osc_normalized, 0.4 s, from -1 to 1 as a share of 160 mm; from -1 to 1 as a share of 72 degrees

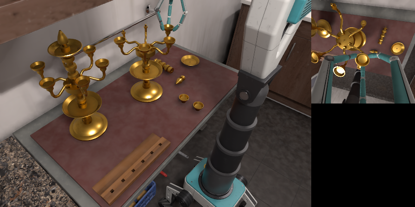R 413 -3 330, -2 13 -99, -29 -95 -12, 38, tips 0 -27 199, 21 12 198, -21 11 198. Base. Camera -191 693 791, 50 -51 -70, -71 -70 1

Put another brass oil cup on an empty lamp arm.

[0.002, -0.008, -0.003, 0.000, 0.000, 0.000, 0.74, 0.000, 0.000, 0.000, 0.000, 0.000, 0.000, 0.000, 0.000, 0.000, 0.000, 0.000, 0.000]
